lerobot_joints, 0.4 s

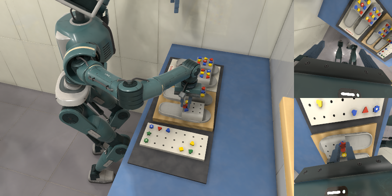R joints 110 55 -114 97 -79 82 -35, 476 -302 129, -1 0 -100, -96 27 1, 19. L joints 141 23 -125 72 -44 97 -143, 485 167 383, 0 0 -100, 0 -100 0, 110. Torso joints 343. Base. Camera 242 -1096 971, 5 71 -70, 100 -9 -1
{"right_j1.pos": 110.1, "right_j2.pos": 55.0, "right_j3.pos": -113.8, "right_j4.pos": 96.9, "right_j5.pos": -79.0, "right_j6.pos": 82.2, "right_j7.pos": -35.4, "right_grip.pos": 17, "left_j1.pos": 141.4, "left_j2.pos": 23.0, "left_j3.pos": -124.6, "left_j4.pos": 71.8, "left_j5.pos": -43.8, "left_j6.pos": 97.2, "left_j7.pos": -142.8, "left_grip.pos": 100, "t1.pos": 342.8, "forward.pos": 0.0, "left.pos": 0.0, "turn_left.pos": 0.0}

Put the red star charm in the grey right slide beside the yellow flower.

{"right_j1.pos": 106.6, "right_j2.pos": 42.4, "right_j3.pos": -112.9, "right_j4.pos": 83.7, "right_j5.pos": -76.3, "right_j6.pos": 80.3, "right_j7.pos": -33.5, "right_grip.pos": 13, "left_j1.pos": 141.4, "left_j2.pos": 23.0, "left_j3.pos": -124.6, "left_j4.pos": 71.9, "left_j5.pos": -43.8, "left_j6.pos": 97.3, "left_j7.pos": -142.8, "left_grip.pos": 100, "t1.pos": 342.6, "forward.pos": 0.0, "left.pos": 0.0, "turn_left.pos": 0.0}
